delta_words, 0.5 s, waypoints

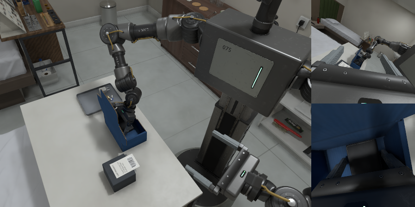R -147 987 761, -36 91 -22, -53 0 85, 103. L 149 508 316, -74 7 67, 64 -26 73, 110. Base. Camera 1014, 3 72 69, 100 -5 0

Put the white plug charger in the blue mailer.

R right 5 up 90 away 15 tipaway 0 close 40 L right 0 B500500500
